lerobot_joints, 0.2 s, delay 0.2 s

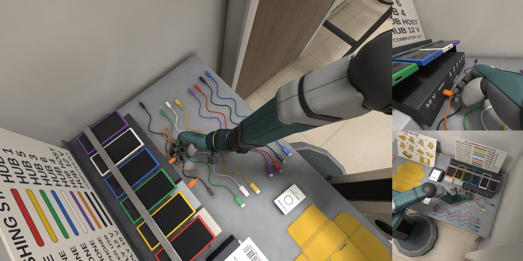R joints -48 81 84 -42 61, 483 518 36, -4 74 -67, 100 5 0, 0, tips 14 40 123, 16 55 124, 7 44 68. Torso joints 815. Base. Camera 319 520 719, 27 -15 -95, -61 -79 -5
{"j1.pos": -47.6, "j2.pos": 80.7, "j3.pos": 83.7, "j4.pos": -41.9, "j5.pos": 61.4, "grip.pos": 0, "thumb_x.pos": 14.1, "thumb_y.pos": 39.9, "thumb_z.pos": 122.8, "index_x.pos": 16.3, "index_y.pos": 54.8, "index_z.pos": 124.4, "middle_x.pos": 6.6, "middle_y.pos": 43.7, "middle_z.pos": 68.4, "t1.pos": 814.5, "forward.pos": 0.0, "left.pos": 0.0, "turn_left.pos": 0.0}

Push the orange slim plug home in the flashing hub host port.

{"j1.pos": -47.7, "j2.pos": 80.7, "j3.pos": 83.4, "j4.pos": -41.7, "j5.pos": 61.5, "grip.pos": 0, "thumb_x.pos": 15.9, "thumb_y.pos": 42.7, "thumb_z.pos": 121.9, "index_x.pos": 17.0, "index_y.pos": 51.4, "index_z.pos": 123.3, "middle_x.pos": 6.6, "middle_y.pos": 43.7, "middle_z.pos": 69.4, "t1.pos": 814.5, "forward.pos": 0.0, "left.pos": 0.0, "turn_left.pos": 0.0}
